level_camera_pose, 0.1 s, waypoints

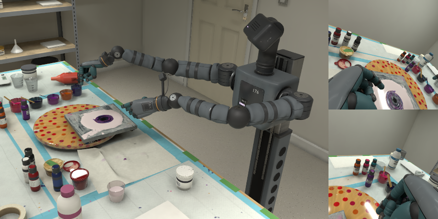R -361 670 1531, -33 90 -27, -92 -26 29, 0, tips 21 44 80, 17 48 125, 6 43 75, -10 40 66, -22 39 60. L -115 667 1323, -47 40 79, 84 -7 54, 38, tips 15 -11 124, 15 -83 126, 6 -44 74, -10 -40 66, -21 -39 60. Camera 873, 2 46 89, 100 -4 0
R410668633467590473408474529000t500500500i500500500m500500500r500500500l500500500 L471667581453540579584493554038t500500500i500500500m500500500r500500500l500500500

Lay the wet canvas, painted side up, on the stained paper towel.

R410672633466590474408474528000 L471672581m500500499l500500499
